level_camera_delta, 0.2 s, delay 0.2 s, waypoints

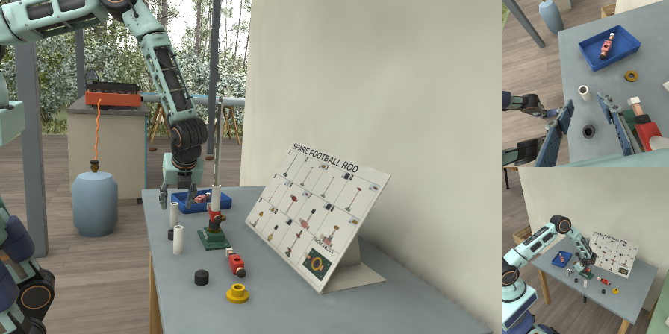R -188 364 1026, -19 80 56, 95 0 32, 56. Base. Camera 453, 2 23 97, 100 -7 0

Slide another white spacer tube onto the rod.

R500502504500500500500 B500500500
